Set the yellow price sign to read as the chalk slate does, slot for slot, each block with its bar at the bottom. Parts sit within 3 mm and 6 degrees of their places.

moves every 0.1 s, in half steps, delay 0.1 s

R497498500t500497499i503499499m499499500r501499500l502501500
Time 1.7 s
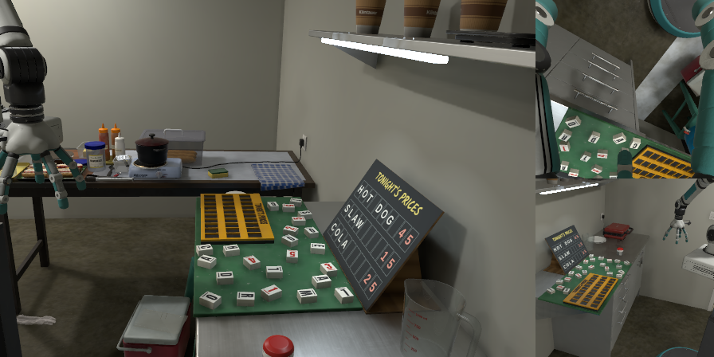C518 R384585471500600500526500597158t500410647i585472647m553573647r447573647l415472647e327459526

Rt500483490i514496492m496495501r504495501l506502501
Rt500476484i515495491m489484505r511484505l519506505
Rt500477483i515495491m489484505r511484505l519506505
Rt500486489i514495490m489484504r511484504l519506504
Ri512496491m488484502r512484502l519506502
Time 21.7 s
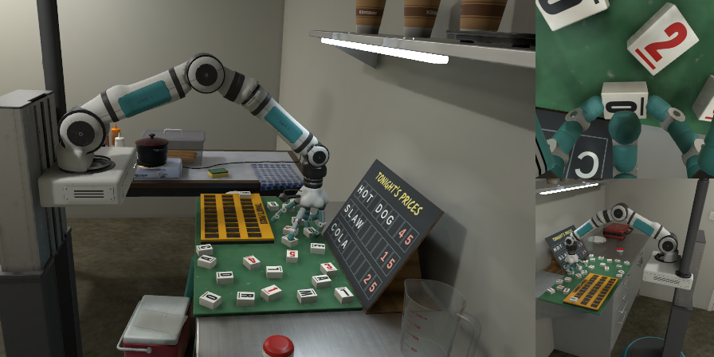C518 R540651583500600500555500584096t500381627i611464629m518521647r513483593l474491648e458530566

hold
R499476499
R497454500
R490444507500494500500
R485450513500490500500
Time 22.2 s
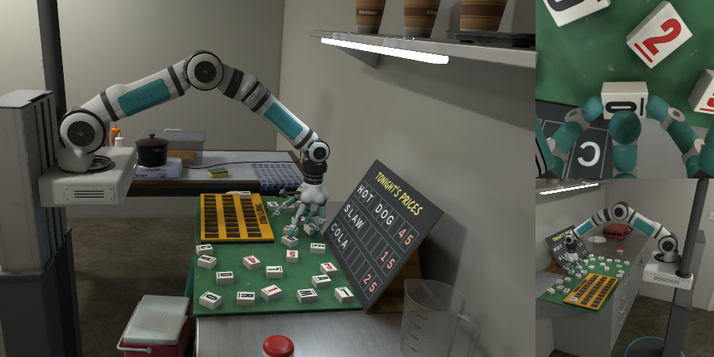C518 R540647583500600500555500584096t500381627i611464629m517521647r513483593l474490647e456528566

R489468509500492500500
hold
hold
hold
R482496516500490500500
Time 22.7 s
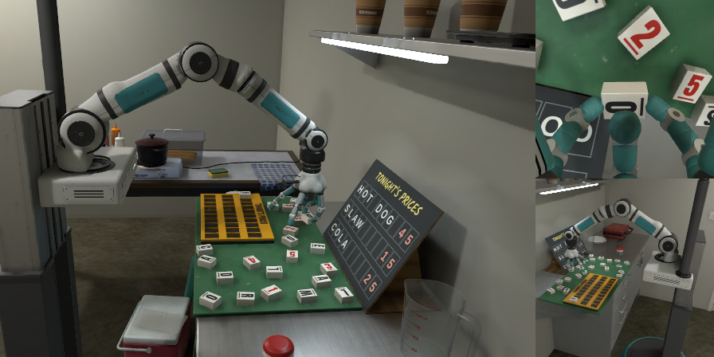C518 R538640585500600500550500587096t500381627i611464629m517521647r513483593l474490647e454523566

R463496537500476500500
R444498560500462500500
R430498577500450500500
R420498589500442500500
R414498595500438500500
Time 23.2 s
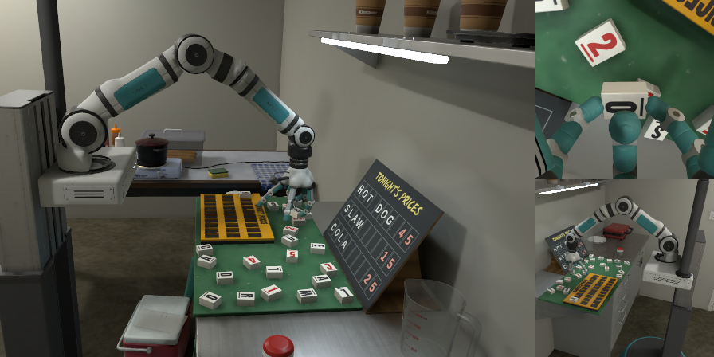C518 R527640598500600500525500597096t500381627i611464629m517521647r513483593l474490647e448518572

R413498596501438501500
R414498595501438501500
R414498595501438501500
R415498593501440501500
R424500585500446500500
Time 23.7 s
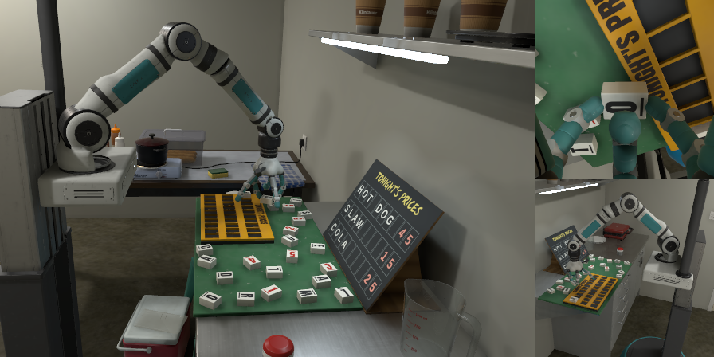C518 R503640625500600500466500594096t500381627i611464629m517521647r513483593l474490647e437511584

R433504572500454500500
R452506551501466501500
R470510532501478501500
R485506513501488501500
hold
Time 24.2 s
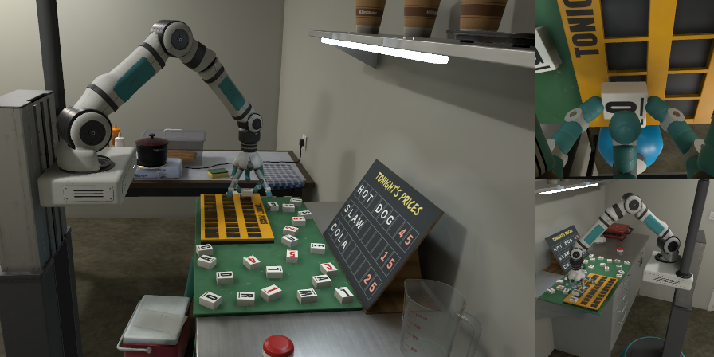C518 R488642642500600499433500574096t500381627i611464629m517521647r513483593l474490647e430511593

hold
hold
R499508499
R499518499501502499500
R499520499
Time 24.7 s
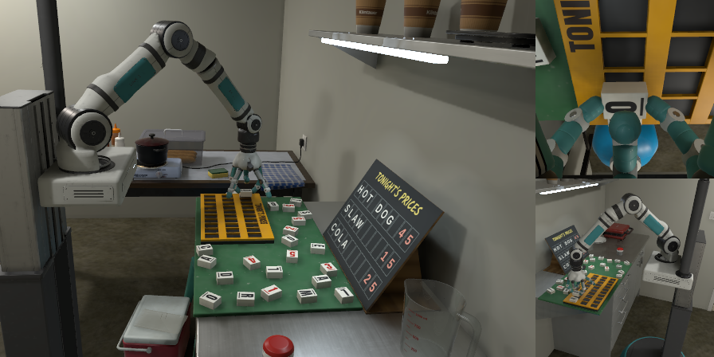C518 R487643643499600500431500573096t500381627i611464629m517521647r513483593l474490647e430511593

R500516497
R500514497500500500500
R499510499
hold
hold
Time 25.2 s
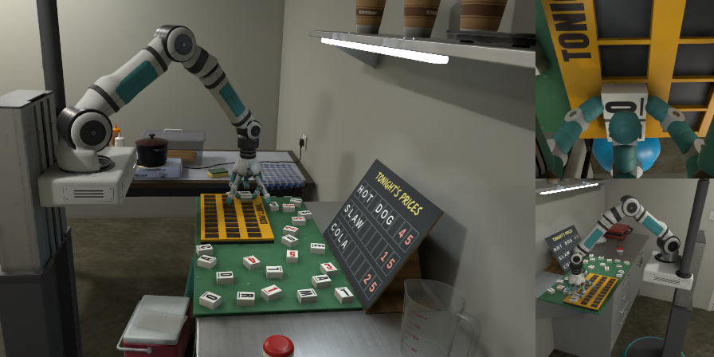C518 R487648643500600500432500573096t500381627i611464629m517521647r513483593l474490647e432514595

hold
hold
Rm505508500l491497500
R498498496m505506499l493498499
Rm505506498l493498498
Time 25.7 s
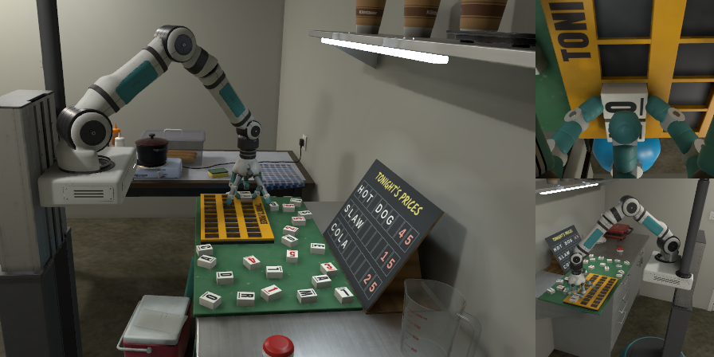C518 R487648643500600500432500573096t500381627i611464629m518522647r513483593l473490647e432514595

Rm504506500l493498500
Rm501504501l496499501
Rm500502501l498500501
hold
Rl501501500
Rm499500500
R499498499
hold
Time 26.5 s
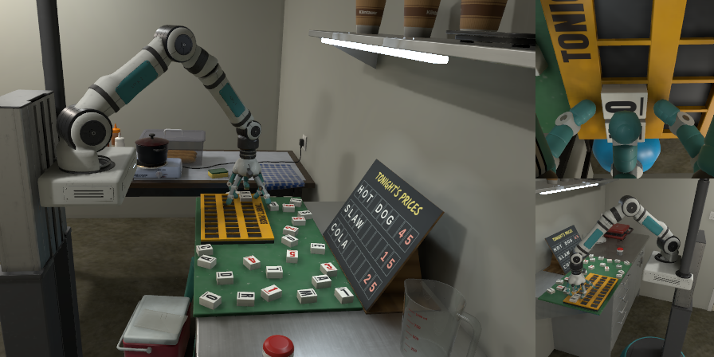C518 R487648643500600500432500573102t500381627i611464629m522530647r513483593l465488647e432514595

hold
R497476497
R500458497
R507462498500502500500
R518480498500504500500
R542492501500510500500
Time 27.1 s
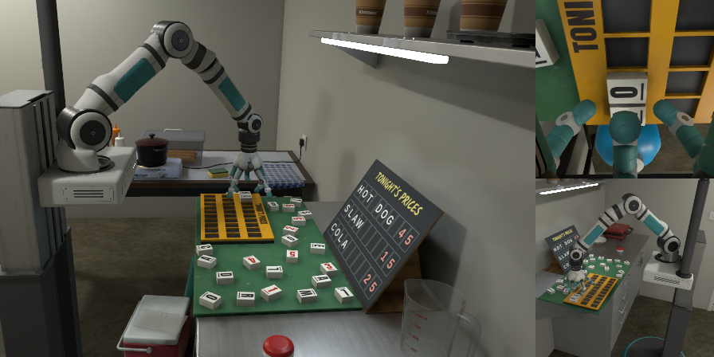C518 R489642643500600500433500574102t500381627i611464629m522530647r513483593l465488647e430511593

R564498502500514500500
R585498503500518500500
R598498504500522500500
R603498504500524500500
R601498504501522499500
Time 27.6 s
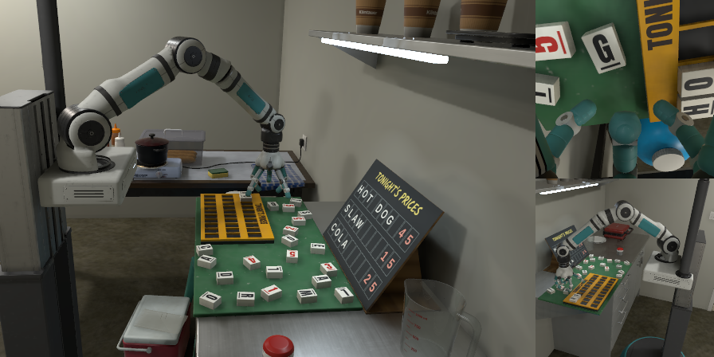C518 R510642645499600500446500584102t500381627i611464629m522530647r513483593l465488647e440521594

R591500503500520497500
R578504502500518497500
R557512501501514499500
R535516500501508499500
R517510499
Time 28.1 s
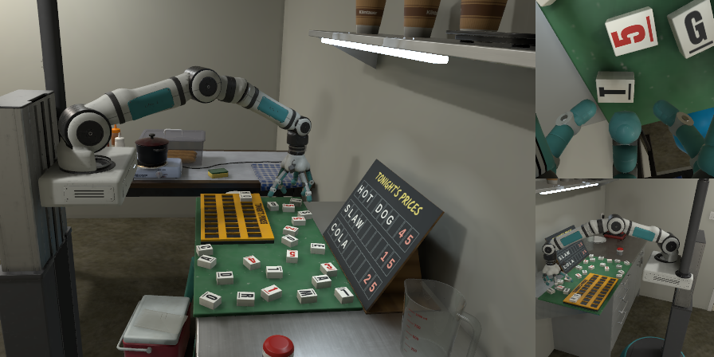C518 R532644646499600500460500592102t500381627i611464629m522530647r513483593l465488647e451542595

hold
hold
hold
R499512499
R500526497
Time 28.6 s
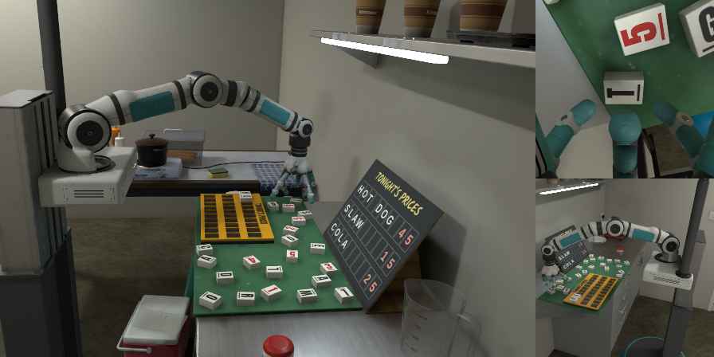C518 R533645646500600500461500592102t500381627i611464629m522530647r513483593l465488647e452546595

R498528496
R497520497
R497508497
hold
hold
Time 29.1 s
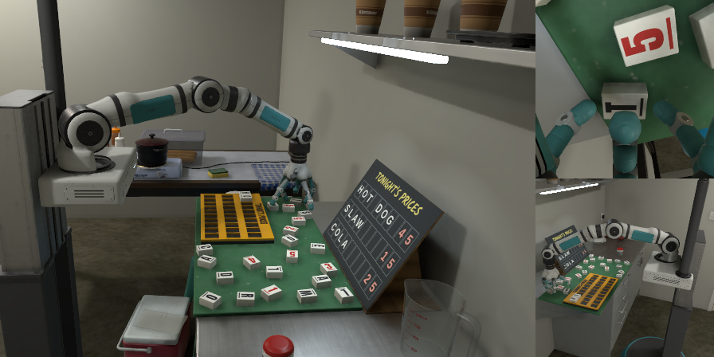C518 R533651646500600500461500592102t500381627i611464629m522530647r513483593l465488647e453549596

Rm494492500l509503500
hold
Rm495493500l508503500
hold
Rm497496499l505502499
Rm496494499l507503498
Rm495493498l509504497
Rm493492497l510505497
Rm492492496l511506496
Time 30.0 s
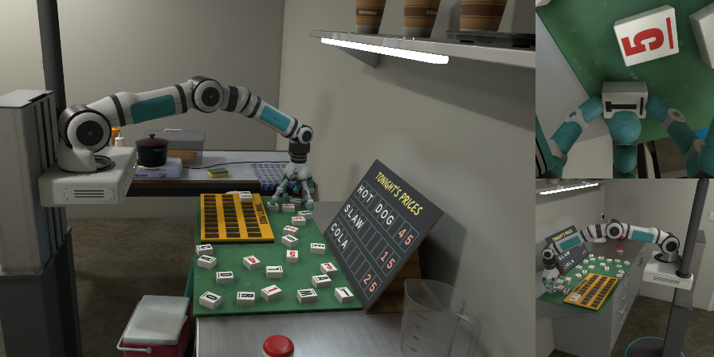C518 R533651646500600500461500592096t500381627i611464629m517522648r513483593l474491647e453549596

Rm491491494l511508494
hold
hold
R497476497
R496456499
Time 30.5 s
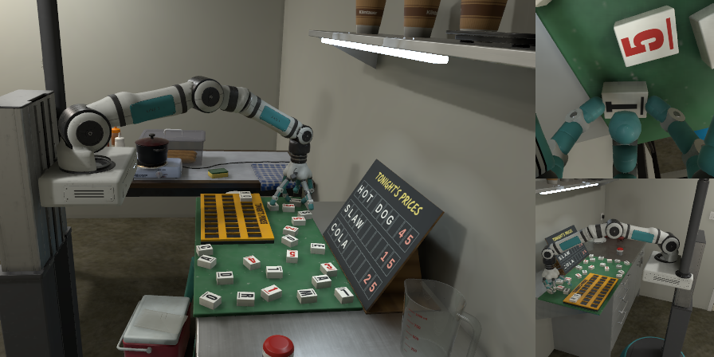C518 R533651646500600500461500592096t500381627i611464629m518522647r513483593l474491647e453549596

R486446495500498500500
R477450492500496500500
R484466493
R493488496
hold
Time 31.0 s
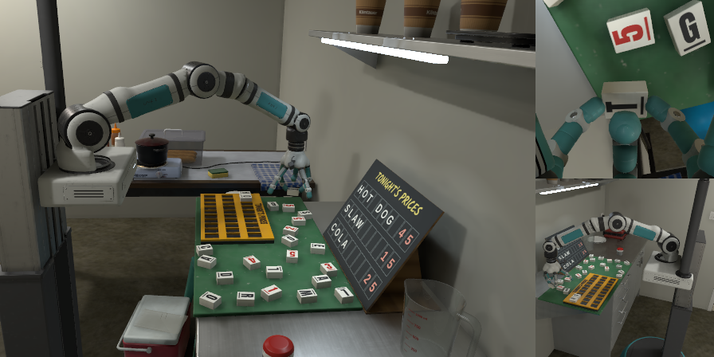C518 R530640645500600500459500591096t500381627i611464629m518521647r513483593l474492647e450539594

hold
R477498492500496500500
R453496486500490500500
R427494478500484500500
R406496475500482500500
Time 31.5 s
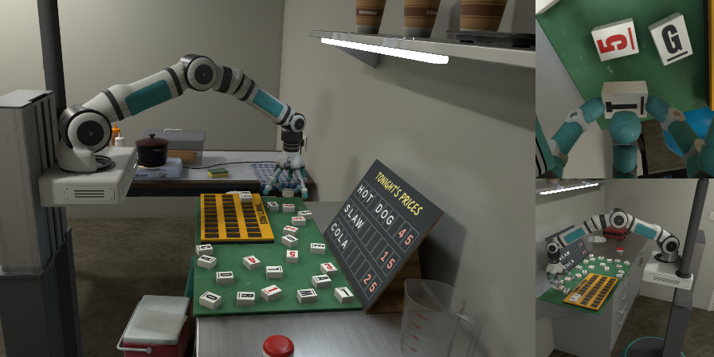C518 R524640643500600500454500589096t500381627i611464629m518521647r513483593l474492647e448533594

R393498471500478500500
R387498468500478500500
R396500471499480501500
R411504475500482503500
R437508480500486503500
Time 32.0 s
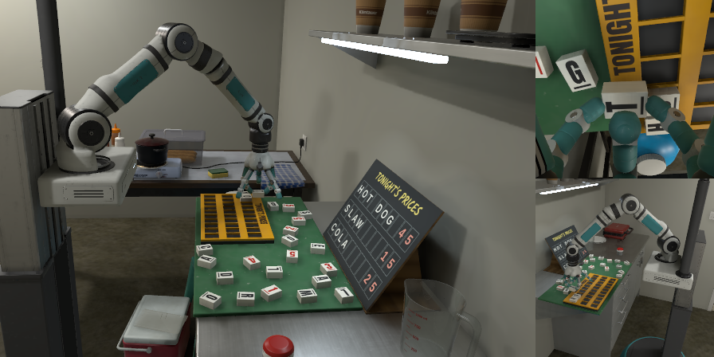C518 R496640636501600500438500579096t500381627i611464629m518521647r513483593l474492647e434512590

R458508486499492501500
R477504492499496501500
hold
hold
hold
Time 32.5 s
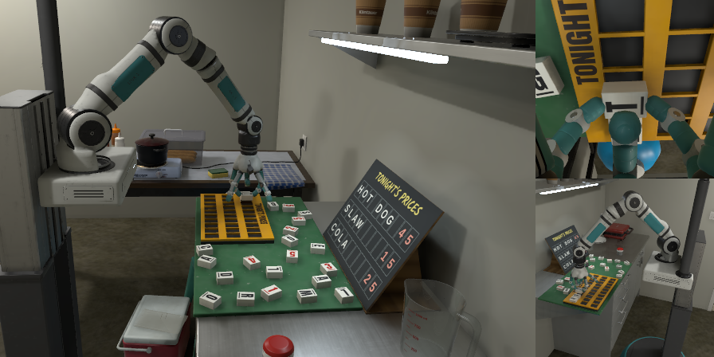C518 R488642634500600500434500575096t500381627i611464629m518521647r513483593l474492647e430508589

R500508497
R501518499
R501520499
R500516497
R498512496
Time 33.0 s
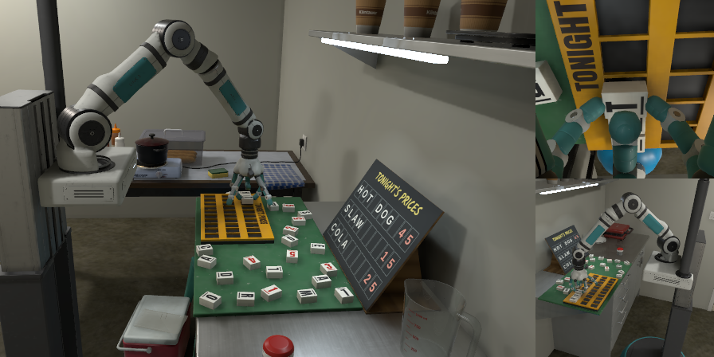C518 R489646634499600499434500575096t500381627i611464629m518521647r513483593l474492647e432510590

R497508497
R497504497m496500499l501500500
Rm494500499
Rm492499498l502500500
R499498499501500499500m490497497l504501499
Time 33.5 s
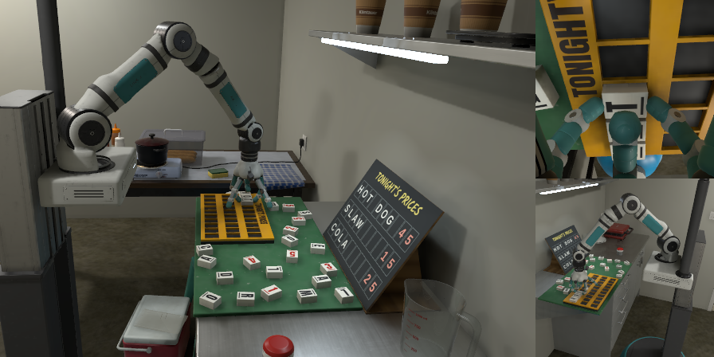C518 R489648633499600499434500575097t500381627i611464629m518523647r513483593l473491647e433511590

Rm489496496l506502498
Rm488495495l507503497
Rm496503497l498499498
Rm499507498l493498499
Rm501509499l493497499
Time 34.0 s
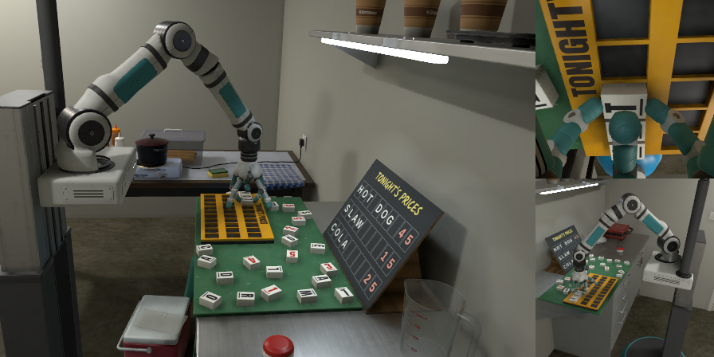C518 R489648633500600500433500575097t500381627i611464629m516524646r513483593l472490647e433511590

Rm506510501l491497501
Rm508506502l497499501
Rm505500502l500500501
Rm501496501
Rm499496500l501501500
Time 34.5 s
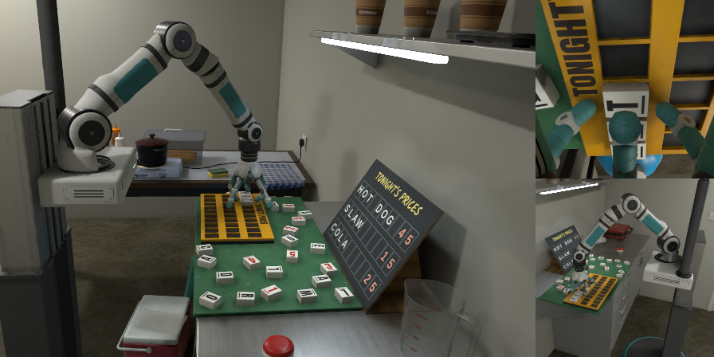C518 R489648634500600500434500575104t500381627i611464629m522533647r513483593l465488647e433511590

hold
Rl500500499
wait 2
R497476497
R498458496
R498464487
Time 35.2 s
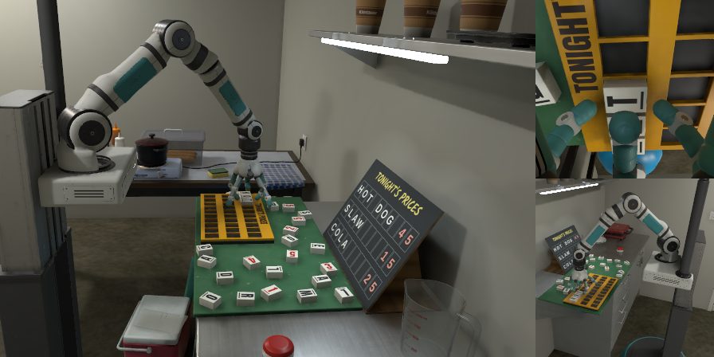C518 R489645634500600500434500575102t500381627i611464629m521530647r513483593l466488646e432510590

R496484472
R495494446
R492496421500498500500
R488498396
R486498377500498500500
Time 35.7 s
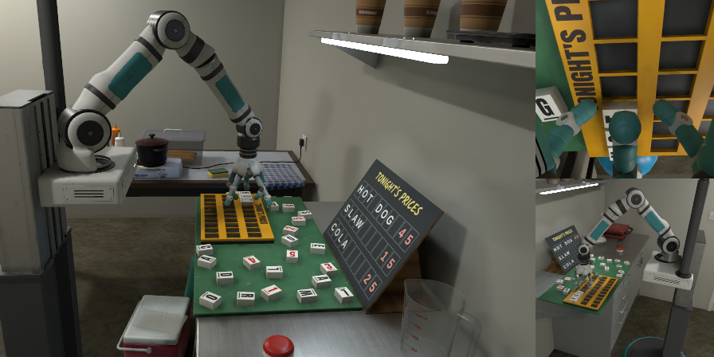C518 R488642620500600500433500574102t500381627i611464629m521530647r513483593l466488646e430504583

R487498370
R487498370500498500500
R487498370497496500500
R486498372497496500500
R486498372
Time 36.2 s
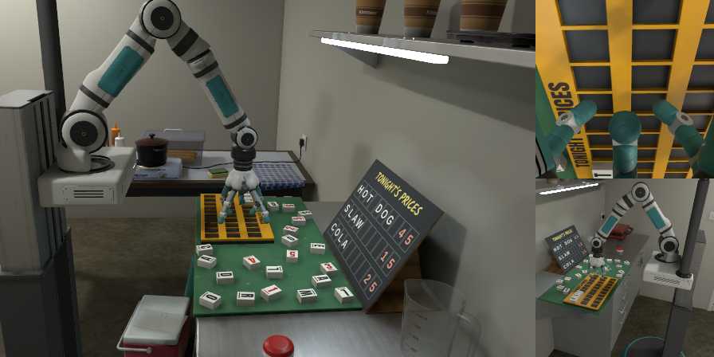C518 R485642584500600500431500573102t500381627i611464629m521530647r513483593l466488646e428497567

R487498370500498500500
R489498372
R487500370497498500500
R487500370497496500500
R487498370
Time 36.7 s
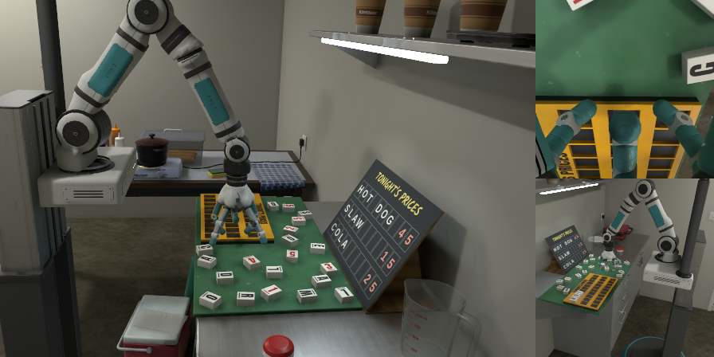C518 R482642549500600501430499571102t500381627i611464629m521530647r513483593l466488646e426494551

R489498372
R489498374497498500500
R489502386497496500500
R491506401
R493512428
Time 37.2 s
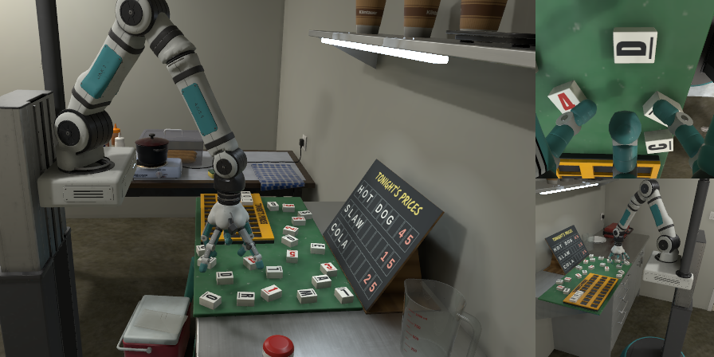C518 R480642516500600500428500569102t500381627i611464629m521530647r513483593l466488646e425495535

R494516454
R496512477
hold
hold
hold
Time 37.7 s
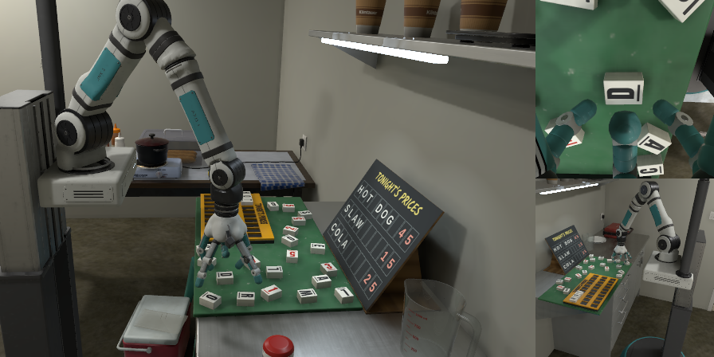C518 R479645507500600500428500569102t500381627i611464629m521530647r513483593l466488646e427497529

hold
hold
R499498501
hold
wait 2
R497514500500498500500
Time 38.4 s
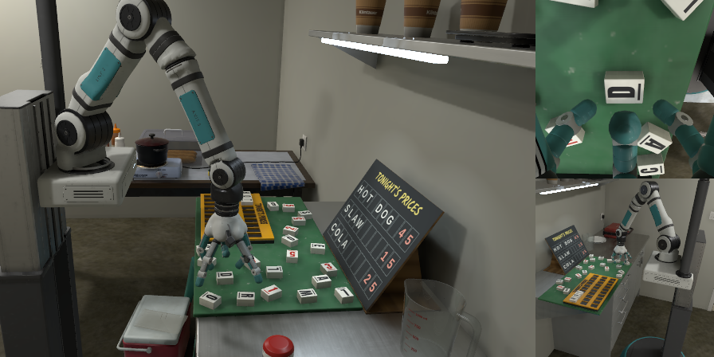C518 R479645508500600500428500569102t500381627i611464629m521530647r513483593l466488646e427497530

R497528500
R499530499
R499522499
R499510499
hold
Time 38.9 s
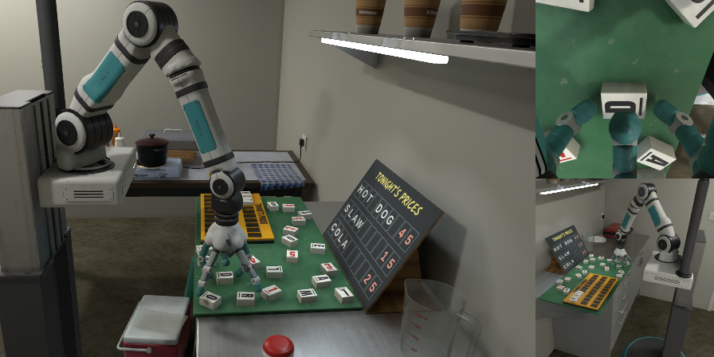C518 R479651508500600500427500569102t500381627i611464629m521530647r513483593l466488646e431501528

hold
Rm494492500l509503500
R499500501
Rl508503500
hold
Rm497496498l505502500
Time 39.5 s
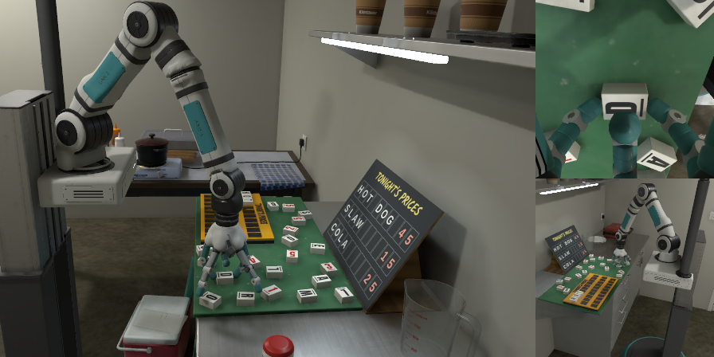C518 R480651508500600500427500569097t500381627i611464629m517524648r513483593l472491647e432501528

Rm496494497l507503499
Rm495492496l508504498
Rm493491495l509505496
Rm491491495l510505495
Rm489491495l509506495
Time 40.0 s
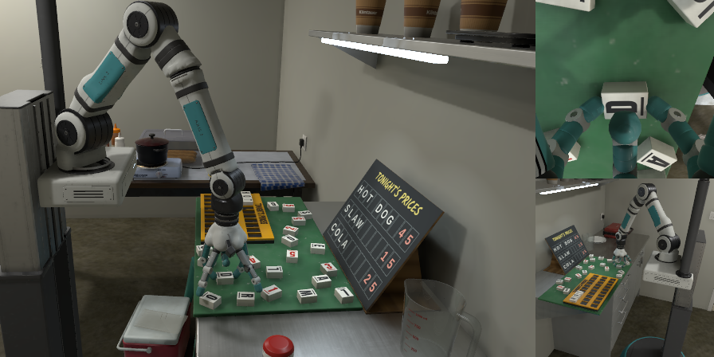C518 R480651508500600500427500569096t500381627i611464629m518521647r513483593l474491648e432501528

hold
hold
R497476500
R499454501
R499446510
R499452521
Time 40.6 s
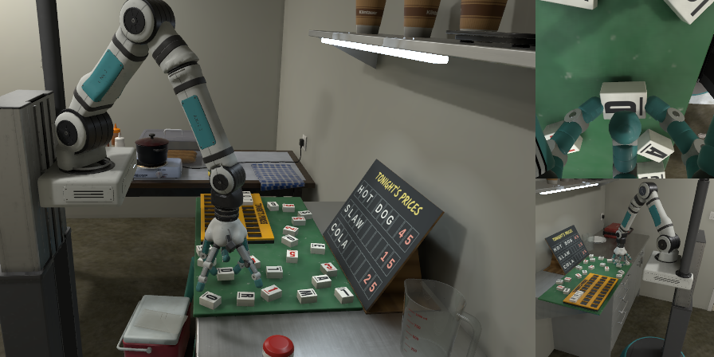C518 R480647508500600499427500569095t500381627i611464629m517521647r513483593l473491647e428498529

R499470516
hold
hold
hold
hold
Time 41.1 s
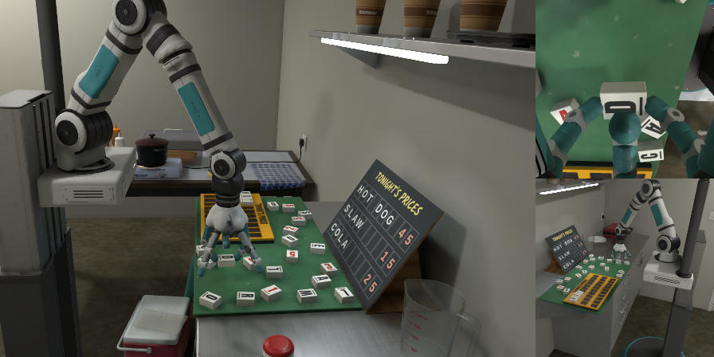C518 R480640511500600499427500569095t500381627i611464629m517521647r513483593l473491647e424495532

R499498501
R499498513
R501498534
R506498563501502499500
R510498592501504499500
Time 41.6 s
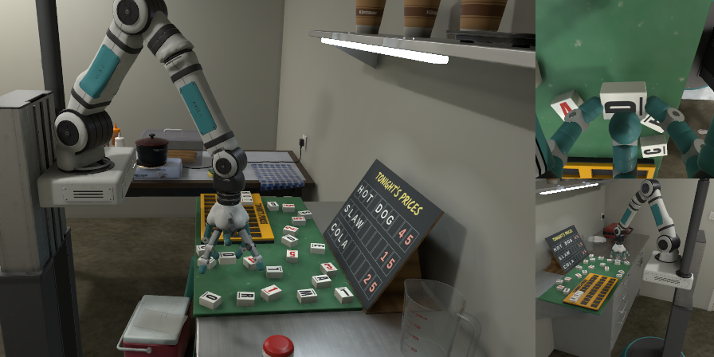C518 R480640516500600500427500569095t500381627i611464629m517521647r513483593l473491647e424494534

R511498614500504500500
R513498624
R513498627500502500500
R513498627503504500500
R514498628503504500500
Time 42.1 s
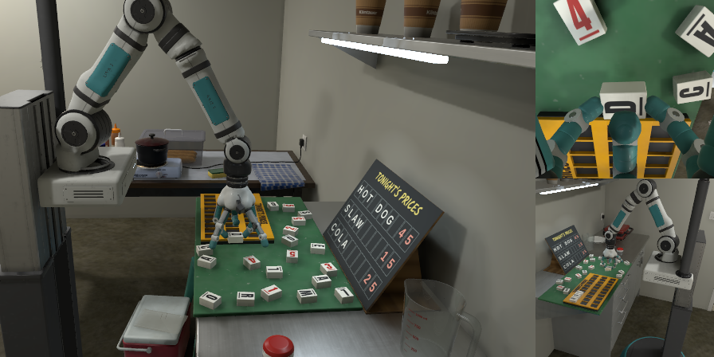C518 R484640548500600499430501571095t500381627i611464629m517521647r513483593l473491647e425493548

R514498628503504500500
R514498628
R514500628501504499500
R514500628
R513498627503502500500
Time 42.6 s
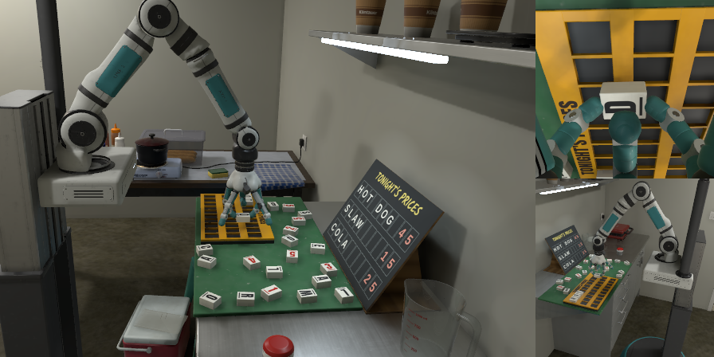C518 R487640584500600499432501574095t500381627i611464629m517521647r513483593l473491647e428496564

R513498618503504500500
R512502604
R510506580501502501500
R506510555
R504508531
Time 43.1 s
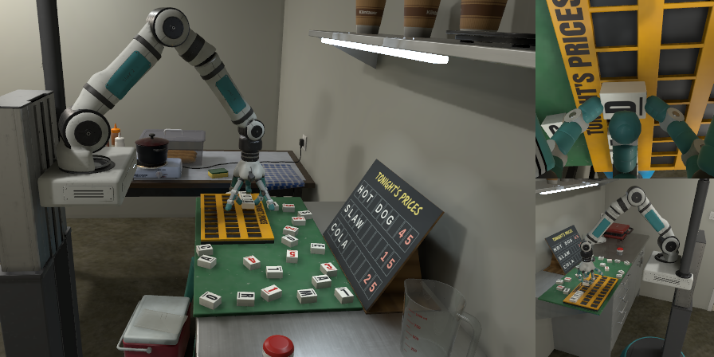C518 R490641613500600499434500575095t500381627i611464629m517521647r513483593l473491647e430502578

hold
R499498499
R497498497501500499500
hold
hold
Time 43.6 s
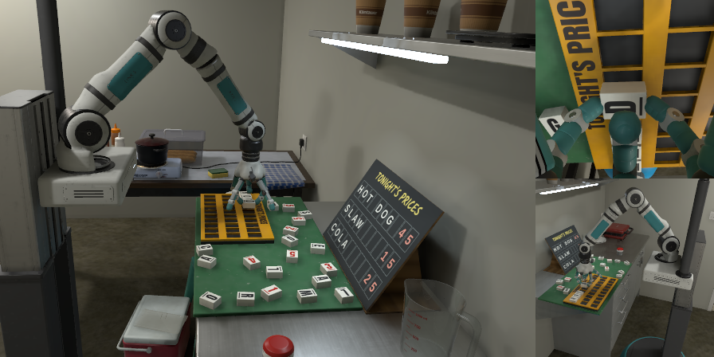C518 R490642616500600500434500575095t500381627i611464629m517521647r513483593l473491647e431504580

hold
hold
R500498494
hold
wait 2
R500506497
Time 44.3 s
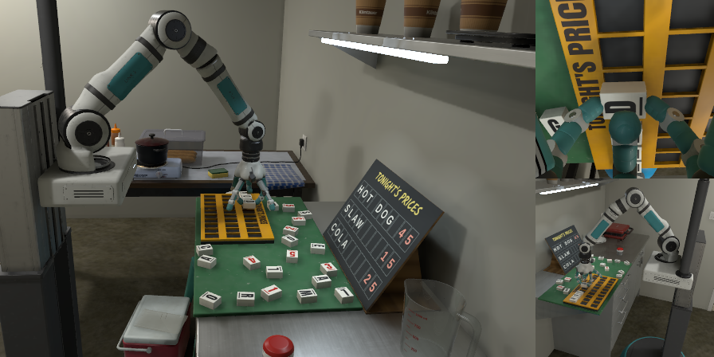C518 R491642615500600500434500575095t500381627i611464629m517521647r513483593l473491647e431504580

R500516497
R498520496
R497518497
R497512497
R499508499
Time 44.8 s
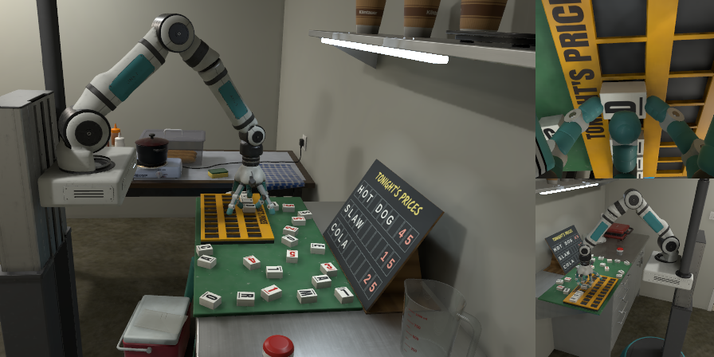C518 R491647615500600500434500575095t500381627i611464629m517521647r513483593l473491647e433506581

hold
hold
hold
R497498497m506508500l490497500
Rm505506499l491497499
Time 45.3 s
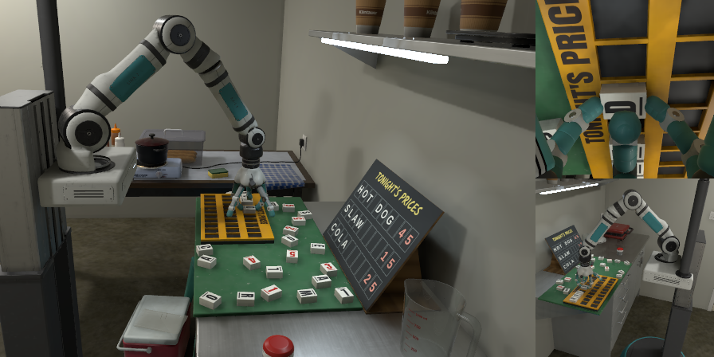C518 R491648615500600500434500575095t500381627i611464629m517521647r513483593l473491647e434507582

Rm505506499
Rm504506500l495498500
Rm501504501l499500500
hold
Rl501501500
hold
